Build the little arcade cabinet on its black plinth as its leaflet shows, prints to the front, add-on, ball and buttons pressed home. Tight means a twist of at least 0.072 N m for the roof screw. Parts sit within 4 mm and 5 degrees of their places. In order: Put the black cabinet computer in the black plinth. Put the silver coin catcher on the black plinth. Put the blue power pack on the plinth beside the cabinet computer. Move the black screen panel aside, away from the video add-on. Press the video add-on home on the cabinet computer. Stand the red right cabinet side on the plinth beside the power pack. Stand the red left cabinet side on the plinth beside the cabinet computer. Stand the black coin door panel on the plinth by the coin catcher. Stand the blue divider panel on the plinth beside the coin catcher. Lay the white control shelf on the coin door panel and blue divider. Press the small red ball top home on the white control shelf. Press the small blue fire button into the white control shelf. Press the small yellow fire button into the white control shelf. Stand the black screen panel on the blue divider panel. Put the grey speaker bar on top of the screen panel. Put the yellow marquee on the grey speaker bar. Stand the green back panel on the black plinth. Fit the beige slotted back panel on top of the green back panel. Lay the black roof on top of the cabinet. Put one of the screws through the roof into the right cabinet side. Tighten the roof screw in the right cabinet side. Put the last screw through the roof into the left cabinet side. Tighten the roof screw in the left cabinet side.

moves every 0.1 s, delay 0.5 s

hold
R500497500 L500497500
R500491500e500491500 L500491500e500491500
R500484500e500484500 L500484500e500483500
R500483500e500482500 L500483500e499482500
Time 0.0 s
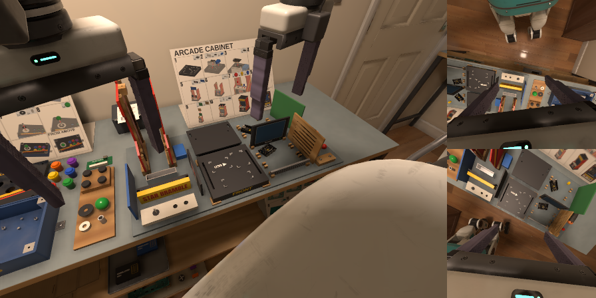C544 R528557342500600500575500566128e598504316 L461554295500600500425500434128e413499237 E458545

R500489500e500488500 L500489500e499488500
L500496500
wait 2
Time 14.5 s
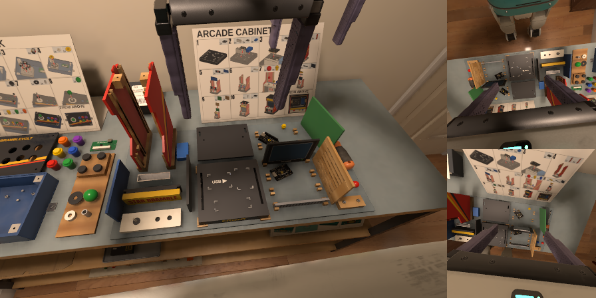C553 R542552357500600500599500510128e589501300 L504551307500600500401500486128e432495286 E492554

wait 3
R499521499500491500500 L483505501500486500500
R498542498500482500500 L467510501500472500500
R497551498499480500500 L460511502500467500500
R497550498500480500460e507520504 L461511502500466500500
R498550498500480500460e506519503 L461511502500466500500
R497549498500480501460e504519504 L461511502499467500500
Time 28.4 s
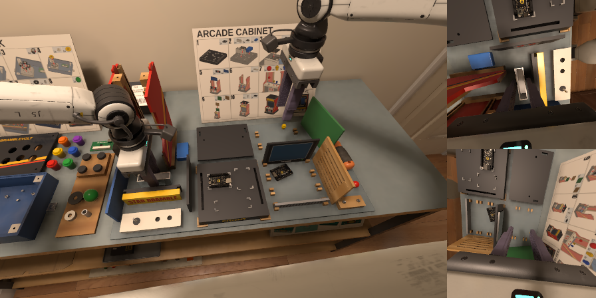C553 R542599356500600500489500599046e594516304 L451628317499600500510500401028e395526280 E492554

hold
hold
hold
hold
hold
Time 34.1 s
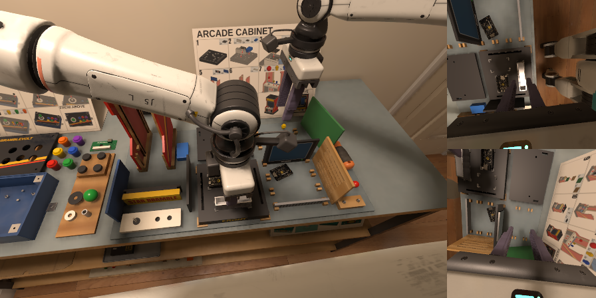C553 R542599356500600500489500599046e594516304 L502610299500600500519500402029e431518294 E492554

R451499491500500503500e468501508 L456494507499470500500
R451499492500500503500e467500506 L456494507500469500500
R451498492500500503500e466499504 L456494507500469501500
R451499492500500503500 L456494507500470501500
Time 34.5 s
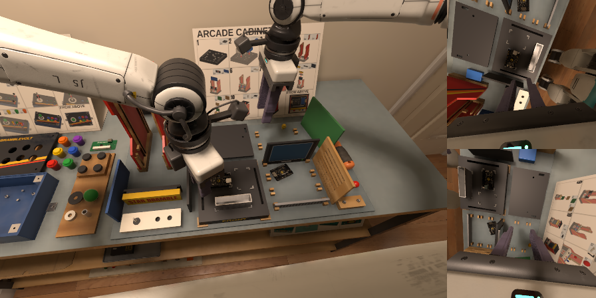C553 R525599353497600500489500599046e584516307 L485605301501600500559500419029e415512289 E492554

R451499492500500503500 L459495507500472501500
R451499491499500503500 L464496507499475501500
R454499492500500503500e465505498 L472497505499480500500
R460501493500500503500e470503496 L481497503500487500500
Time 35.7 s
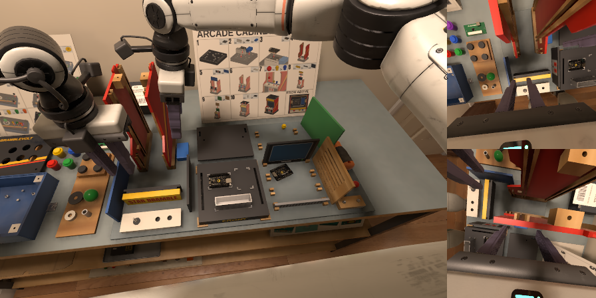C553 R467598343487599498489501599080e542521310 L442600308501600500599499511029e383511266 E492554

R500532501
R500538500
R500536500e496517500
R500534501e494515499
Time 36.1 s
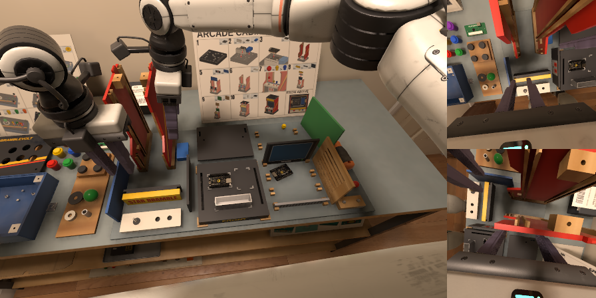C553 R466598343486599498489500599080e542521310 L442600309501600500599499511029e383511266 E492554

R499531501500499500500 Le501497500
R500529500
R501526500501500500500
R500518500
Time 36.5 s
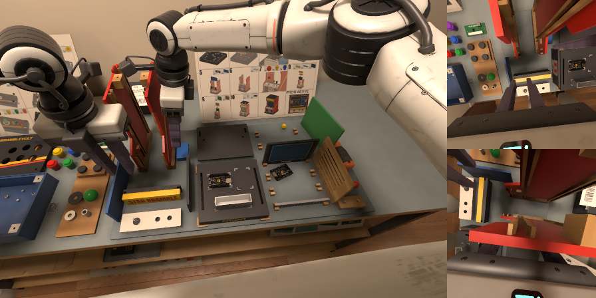C553 R466609343486599498489501599080e541527310 L442600308501600500599499511029e383511266 E492554

R499510500
R500504500
hold
R500500500
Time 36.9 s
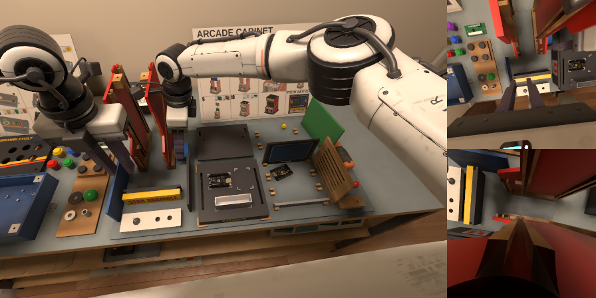C553 R466624343486599498488501599080e538535310 L442600308501600500599499511029e384510266 E492554

R500500500500500500460
R500500500500500500460
R500500500500500500460
R500500500500500500460
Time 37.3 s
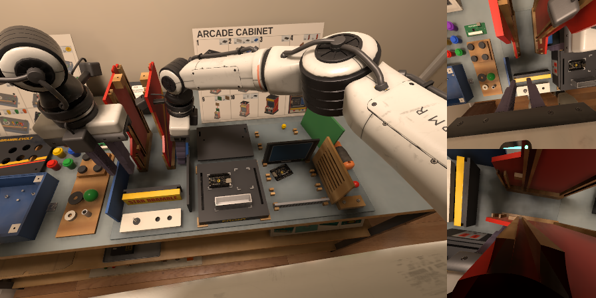C553 R466629343486599498489500599080e537538309 L442600308501600500599499511029e384510266 E492554

R500500500500500500490
R500500500500500500490
R500500500500500500490
hold
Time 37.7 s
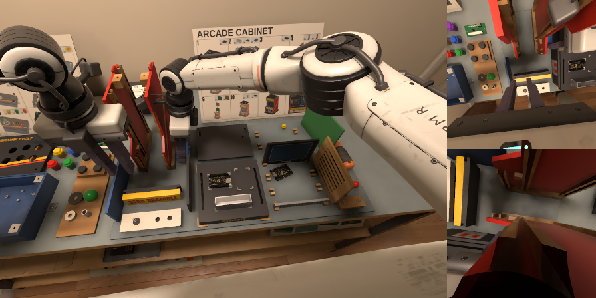C553 R466629343486599498489500599059e537538309 L442600308501600500599499511029e384510266 E492554

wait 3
R500478500
R500456500
R500446500
R501449499e505471501
R503455498e506473500
R509464495e513475500
R521484488
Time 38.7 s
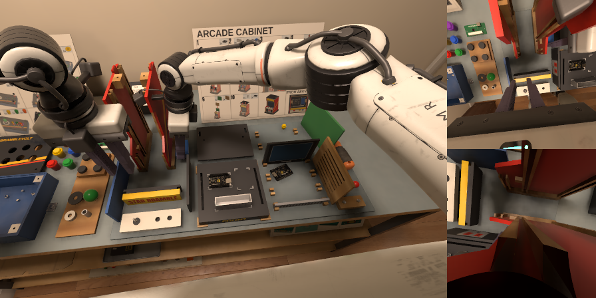C553 R466623343486599499489500599059e538536309 L442600308501600500599499511029e384510266 E492554

R532503481
R539515477
R541518476499501500500
R541518476e541497498
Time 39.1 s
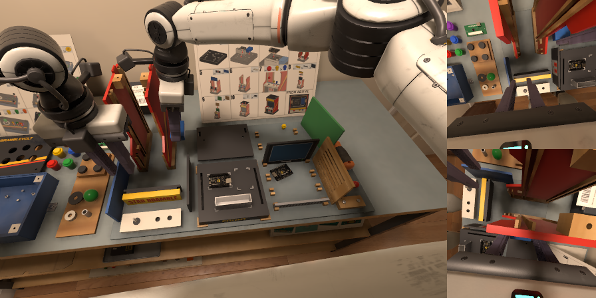C553 R467602343486599499489500599059e542523310 L442600308501600500599499511029e384510266 E492554

R541519476e538497496
R541519475e538499494
R541518475
R537516479
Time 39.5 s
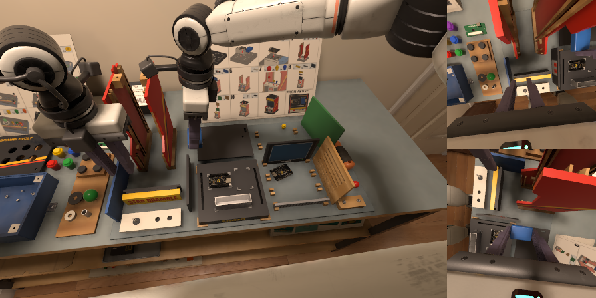C553 R482603334486599499489499599059e558518311 L442600308501600500599499511029e383510266 E492554

R530513483
R522510487
R514506491
R507503496
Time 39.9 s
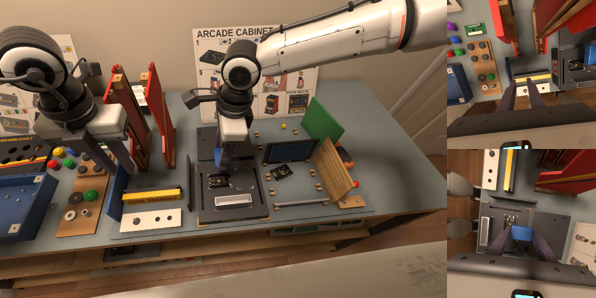C553 R500612324486599499490499599059e576517310 L442600308501600500599499511029e384510266 E492554

R502501499
hold
hold
hold
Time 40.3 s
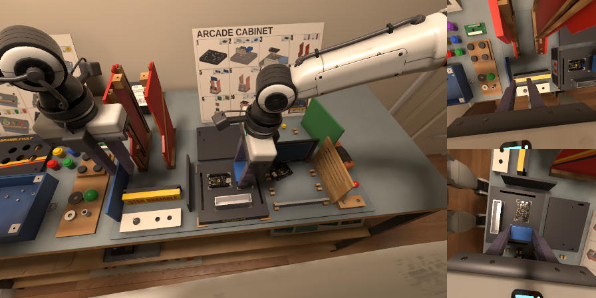C553 R512617317486599499490500599059e588519306 L442600308501600500599499511029e383510266 E492554

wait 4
R500503500
R500506501
R500506501500501500500
R500506501
R500506500
R500505500
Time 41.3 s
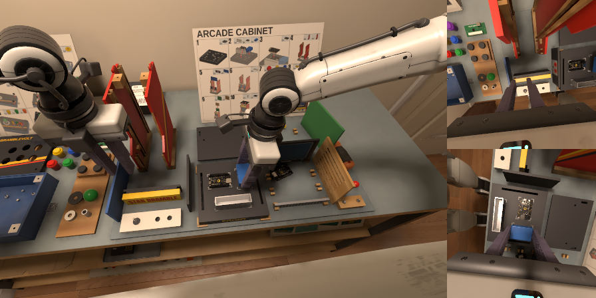C553 R513618316486599499490500599059e589519306 L442600308501600500599499511029e384510266 E492554

R500504500e497500501
R500504500e497500501
Re500499500
hold
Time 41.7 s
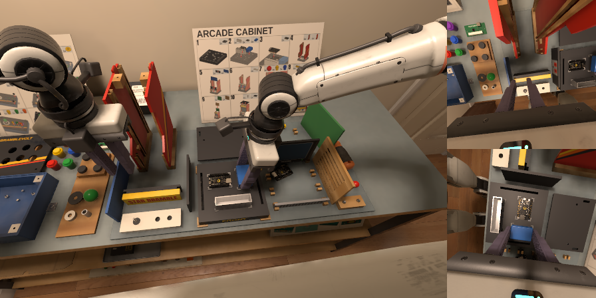C553 R513620317486599499490500600059e589521307 L442600308501600500599499511029e384510266 E492554

L500500500
hold
R500501500500500500510
R500501500500500500508
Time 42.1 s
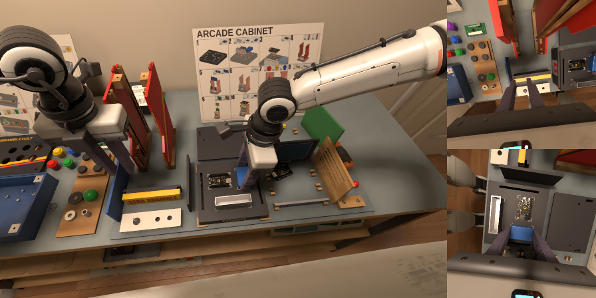C553 R513623317486599499490500600059e588521307 L442600309501600500599499511029e384510266 E492554

hold
hold
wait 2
R500496500 L501497501
R502480501 L503480509
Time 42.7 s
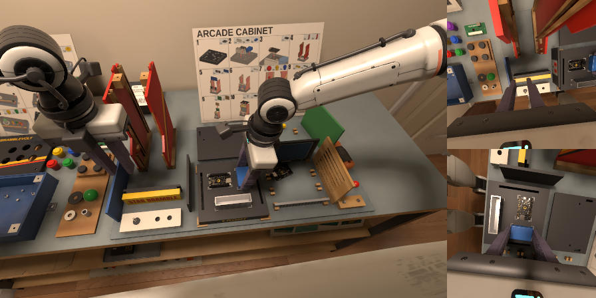C553 R513623317486599499490500600060e588521307 L442600308501600500599499511029e384510266 E492554

R505463502 L505462518
R513459507499500499500 L507453521
R521463512499499497465e516481488 L506453521500500500515
R527466515499500496500e516483487 L506454522
R530469517499500496500e517488487 L507455523
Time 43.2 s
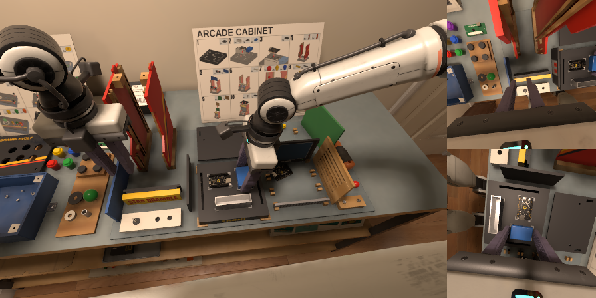C553 R513622317486599499490500600067e588521307 L442599309501600500599499511029e384510266 E492554

R535481520499500496500e517495488 L508462527
R540494522499500495500e515500490 L510470533
R542499523499500495500e513503492 L512483541
R540501522499500495500e510503494 L514491546
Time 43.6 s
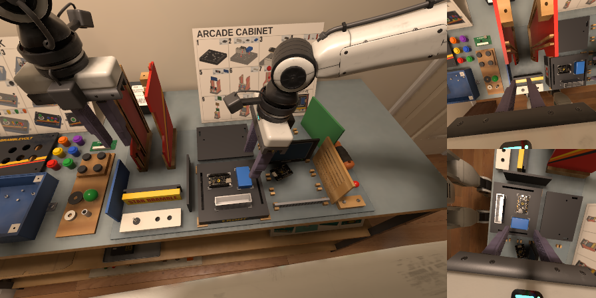C553 R518606320488599498490500599067e595513302 L444581317501600500599499511029e388503267 E492554

R530508516499500496500 L513496543
R518514509500499497500 L511498537
R509512505 L507498527
R505508504500500499500 L504499517
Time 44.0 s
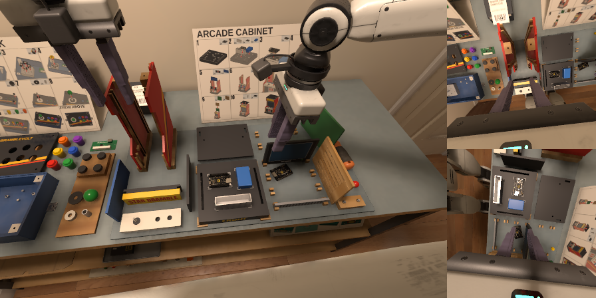C553 R534597328494600497490502599032e602511297 L448563329501600500599499511044e398498273 E492554

L502500509
hold
hold
hold
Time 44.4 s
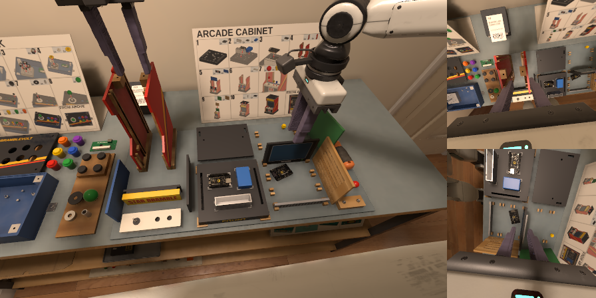C553 R547600335499600495490504599032e606513295 L453560347501600499599499511044e414500284 E492554

R500511501
R500523501499500500500
R501526501
R501521501
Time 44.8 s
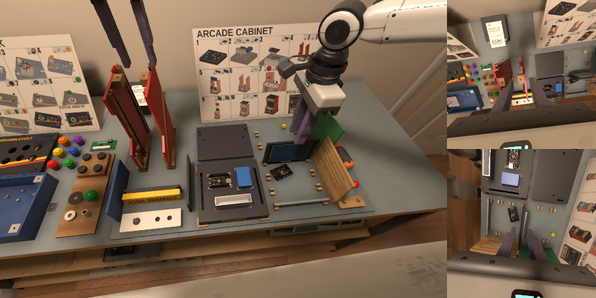C553 R548602336500600495490505599032e606514295 L455560352501600500599499511044e419501286 E492554

R500514500
R500509500
hold
hold
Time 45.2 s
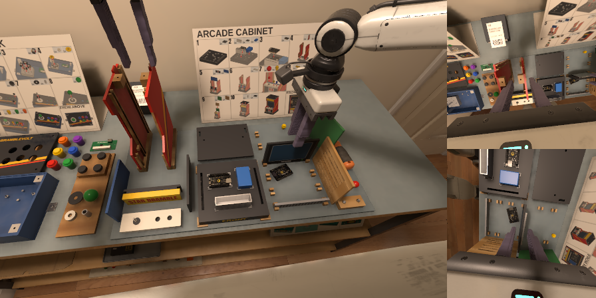C553 R548607336500600495490505599032e605516297 L455560352501600500599499511044e419501286 E492554

R500500500500500500468
Re499497500
hold
hold
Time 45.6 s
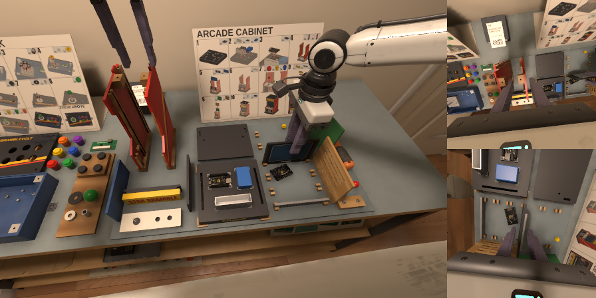C553 R548614337500600494490506599032e604520298 L455560352501600500599499511044e419501286 E492554

hold
hold
hold
hold
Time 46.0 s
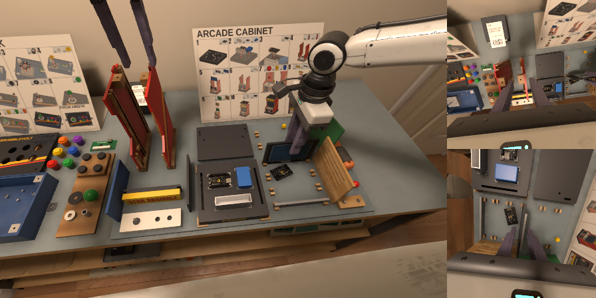C553 R548614337500600494490506599032e604519298 L455560352501600500599499511044e419501286 E492554

R500484500
R499470502
R498476512502500500500
R498491524503500500500
R498501529502500500500e487501509
R497505526502500500500e486501509
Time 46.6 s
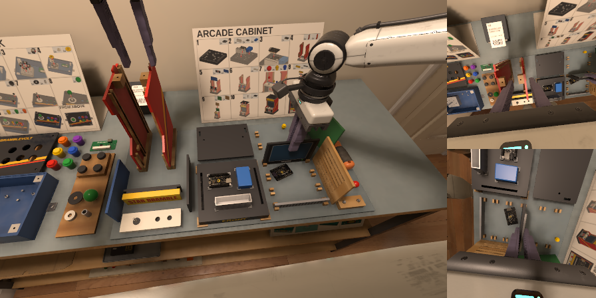C553 R548614337500600495490505599011e604519298 L455560352501600500599499511044e419501286 E492554

R498505519503500500500
R499503512
R499501506
hold
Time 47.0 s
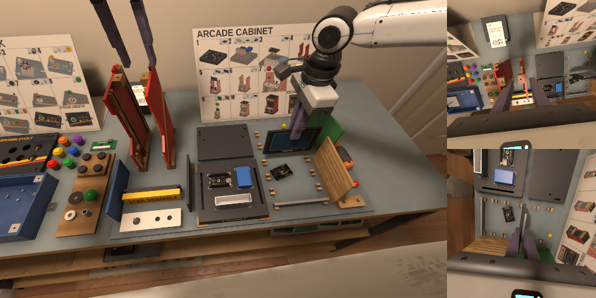C553 R548606342500600497490503599011e603516298 L455560352501600500599499511044e419501286 E492554

hold
R500499500
hold
hold
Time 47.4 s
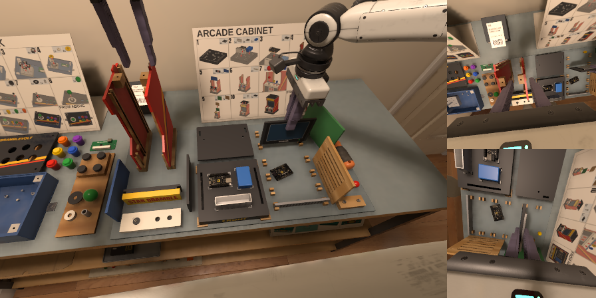C553 R547607351500600499490501599011e598517301 L455560352501600500599499511044e419501286 E492554

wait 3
R501503500501500500500
R501506501
R501507501
R500507501
R500506500
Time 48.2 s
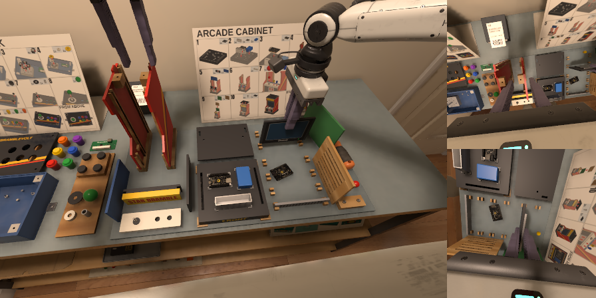C553 R547607351500600499490501599011e598517301 L455560352501600500599499511044e419501286 E492554

R500504500
R500503500
R500503500
R500503499
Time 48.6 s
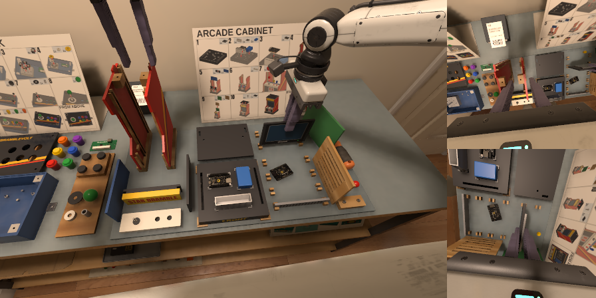C553 R547610351500600500490500599011e598518301 L455560352501600500599499511044e419501286 E492554

R500503500
R500504500
R500504500
hold
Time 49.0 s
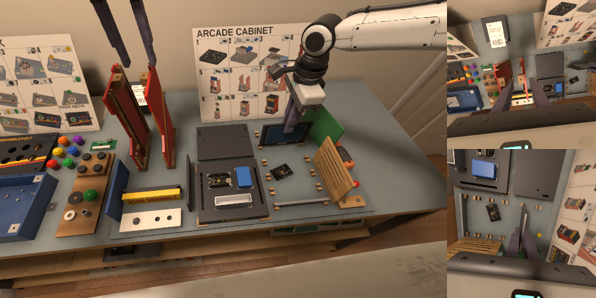C553 R547612352500600500490500599011e598519302 L455560352501600500599499511044e419501286 E492554

hold
R500500500500500500521
hold
hold
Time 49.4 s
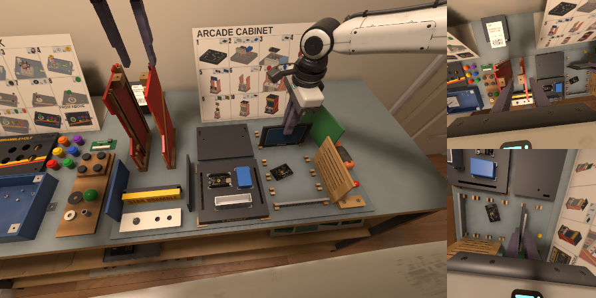C553 R547614351500600500490500599011e598520302 L455560352501600500599499511044e419501286 E492554

hold
R500497500
R500477500
R499459497500499500500e505480493
R497463485500495500500e509480490
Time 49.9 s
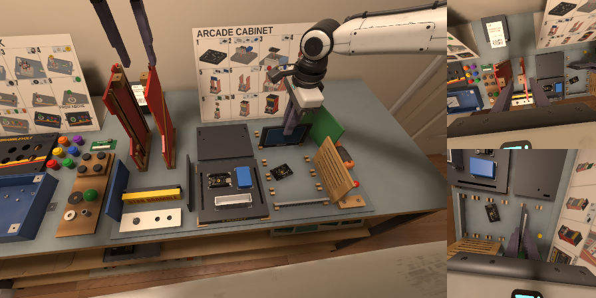C553 R547614352500600500490500599023e598521302 L455560352501600500599499511044e419501286 E492554

R496479472500489500527e513487488
R495496461499484500500e515494488
R494509456499483500500
R495527464500486500500
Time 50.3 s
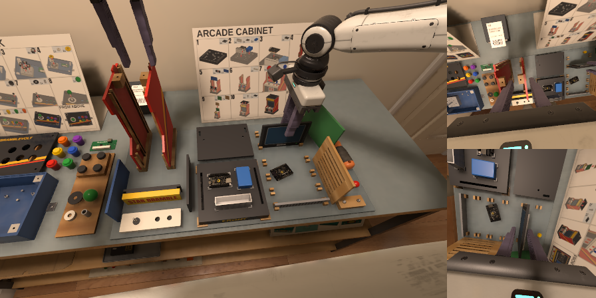C553 R547610351500600500490500599032e599519301 L455560352501600500599499511044e419501286 E492554

R496542475500490500500
R497544482499493500500e497514506
R498537486499495500500
R498526490500496500500
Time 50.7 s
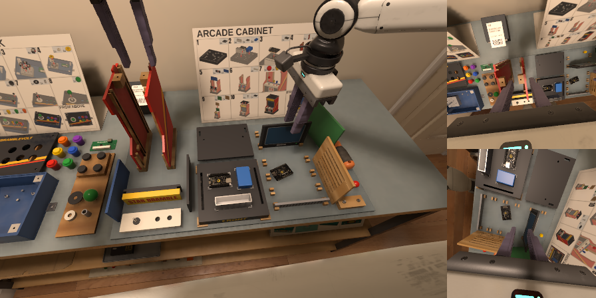C553 R546600340500600501475499597032e604513296 L455560352501600500599499511044e419501286 E492554

R499517494500497500500
R500508497
hold
hold
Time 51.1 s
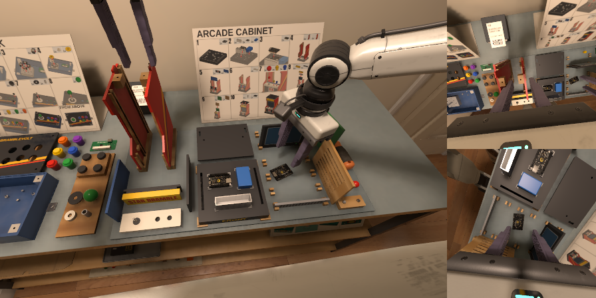C553 R544615328500600501459499591059e606518297 L455560352501600500599499511044e419501286 E492554

hold
R500511501500501500500e501509501
R501521500500502500500e501519502
R501519499e499516502
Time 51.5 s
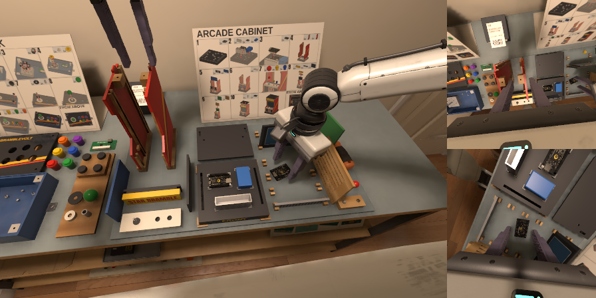C553 R543624325500600500455500589059e605522298 L455560352501600500599499511044e419501286 E492554

R500510500
hold
R500500501
R500501500500500500460
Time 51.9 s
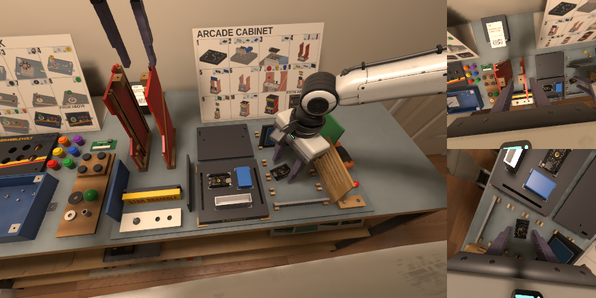C553 R543627325500600500455500590059e605523298 L455560352501600500599499511044e419501286 E492554

R500501500500500500460
R500500500500500500460
hold
R500500500500500500460
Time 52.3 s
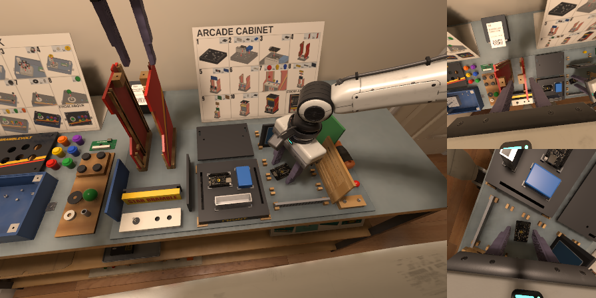C553 R543630325500600500456500590059e605527299 L455559352501600500599499511044e419501286 E492554

R500500500500500500490
R500500500500500500490
R500500500500500500490
hold
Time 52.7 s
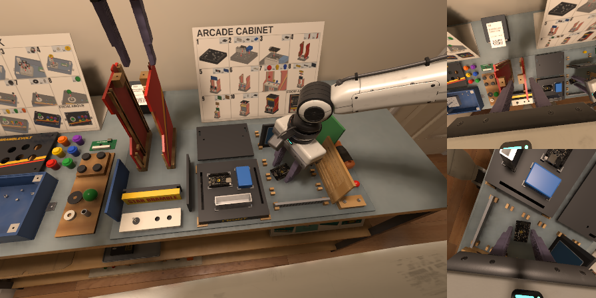C553 R543630325500600500456500590039e604527299 L455559352501600500599499511044e419501286 E492554

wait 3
R493481498500502500500
R484463496500504500500
R470462494500506500500
R457472491499509500500
R450484490499511500500e462489520
R448492489500511500500e456493520
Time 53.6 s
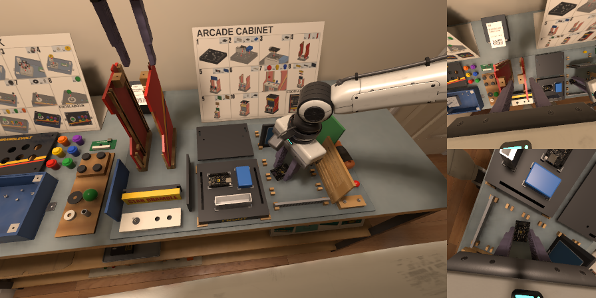C553 R543630325500600500457500590038e604527299 L455559352501600500599499511044e419501286 E492554

R447497488500511500500e453498518
R448501489500511501500e455501514
R457506491500509501500
R469510493500507501500
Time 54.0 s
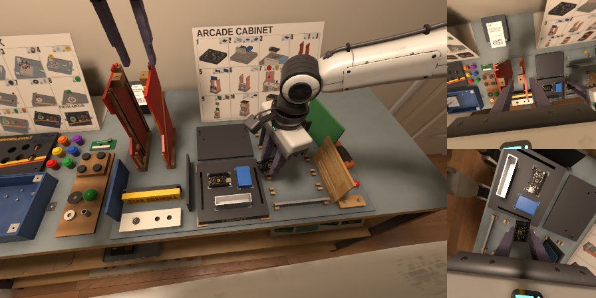C553 R528615322500600500467500595038e598521302 L455559352501600500599499511044e419501286 E492554

R480509496500504501500
R487506498500502501500
R494503499
hold
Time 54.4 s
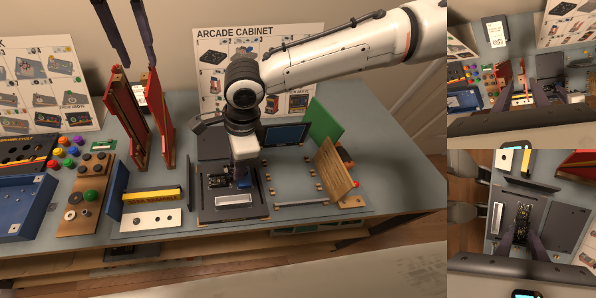C553 R506615317500600500483500599038e578520310 L455560352501600500599499511044e419501286 E492554

hold
hold
R500500500
hold
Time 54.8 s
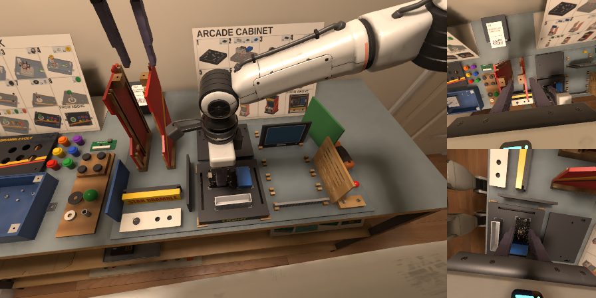C553 R497618315500600500489500599038e568523312 L455560352501600500599499511044e419501286 E492554

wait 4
R500503500501501499500
R500506500501501498500
R500507500
R500507500
R500506501
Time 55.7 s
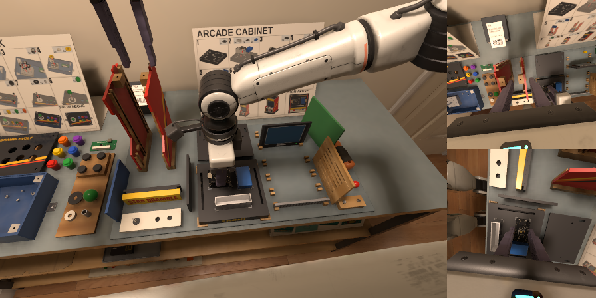C553 R497618315500600500489500599038e567523312 L455560352501600500599499511044e419501286 E492554

R500505500
hold
hold
hold
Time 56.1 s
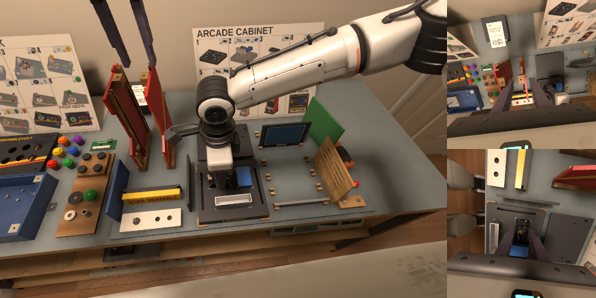C553 R497621315502600501490499600038e566524312 L455560352501600500599499511044e419501286 E492554

R500504501
R500508501
R500510500
R500514500
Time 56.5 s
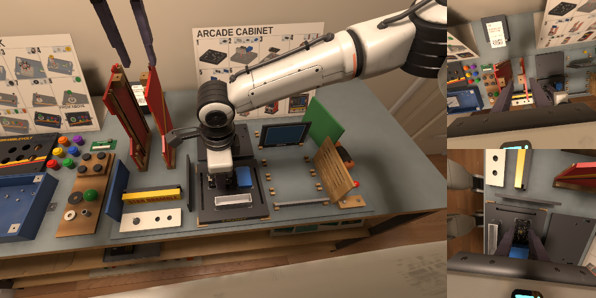C553 R497622315501600501490499600038e565525312 L455560352501600500599499511044e419501286 E492554

hold
R501514500
hold
hold
R500508500
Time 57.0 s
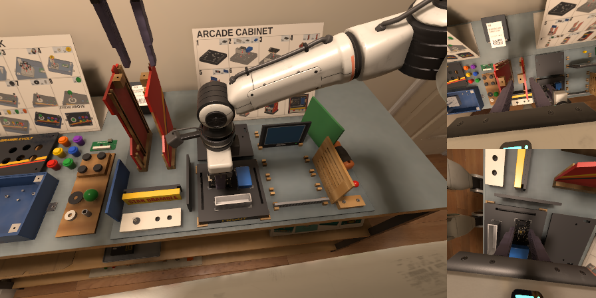C553 R497623315501600501490499600038e565526313 L455560352501600500599499511044e419501287 E492554

R500503500e496497500
R500499500
R500497500
hold
R500498500
